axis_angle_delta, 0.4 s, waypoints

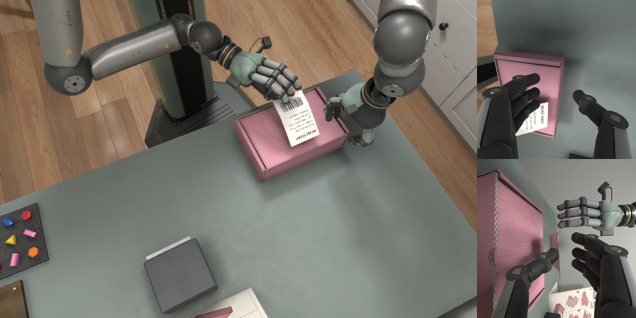R 443 9 144, 93 31 -20, 22 -1 98, 18, tips 0 -5 143, 23 31 147, 0 31 143, -23 31 147. L 581 74 140, -17 2 -98, 97 -18 -17, 50, tips 0 34 145, 23 -33 147, 0 -33 147, -23 -33 147. Base. Camera 769 -356 835, -34 24 -91, 58 81 0

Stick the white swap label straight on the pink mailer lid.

right position: 0.6 -0.2 -0.9; rotation: 0.31 0.95 -0.01 8.7; gripper: 1.8; thumb: 0.0 0.0 0.0; index: 0.0 0.0 0.0; middle: 0.0 0.0 0.0; ring: 0.0 0.0 0.0
left position: -1.4 -5.6 -1.5; gripper: 5.1; thumb: 0.0 0.0 0.0; index: 0.0 -0.1 0.0; middle: 0.0 0.0 0.0; ring: 0.0 -0.1 0.0
base: 0.0 0.0 0.0
